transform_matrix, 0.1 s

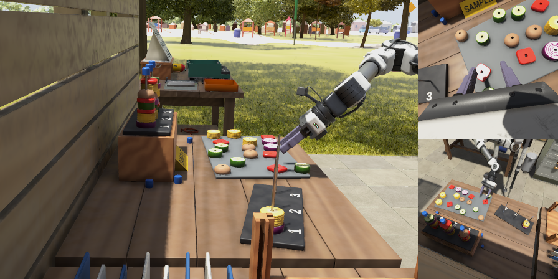R 747 -246 77, 62 -35 -71, -48 -88 1, 53. Base. Camera 1359 780 403, -34 -90 -26, -94 34 3
matrix: 0.619 -0.484 0.618 0.747 -0.338 -0.875 -0.346 -0.246 0.709 0.006 -0.706 0.077; gripper: 0.053
base: 0.000 0.000 0.000

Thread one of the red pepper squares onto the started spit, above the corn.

matrix: 0.627 -0.478 0.615 0.736 -0.333 -0.879 -0.342 -0.301 0.704 0.010 -0.710 0.076
